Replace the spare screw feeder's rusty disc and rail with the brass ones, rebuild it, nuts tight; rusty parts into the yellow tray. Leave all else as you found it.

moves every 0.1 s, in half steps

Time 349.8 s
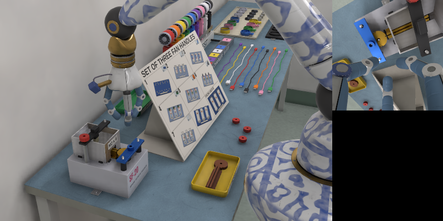C529 R471629474500600500472500596033t500475647i521512646m479512646e533527444

R603498549499446497500
R603498549499446497500
R605498550498448499500
R605498550498448499500
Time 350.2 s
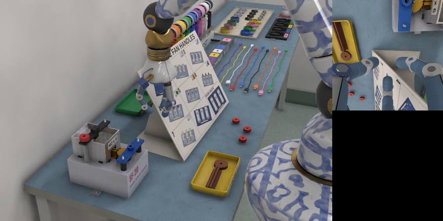C529 R493629485499600500438500578033t500475647i521512646m479512646e546519449

R603500549501448498500
R603500549501448498500
R603498549499446497500
R602498550499446497500
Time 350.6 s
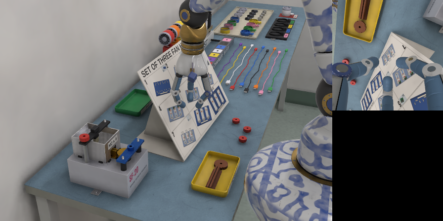C529 R514629495500600500413500549033t500475647i521512646m479512646e558515452

R603500549499448497500
R603500549499448497500
R601500548500448500500
R597502548500450500500
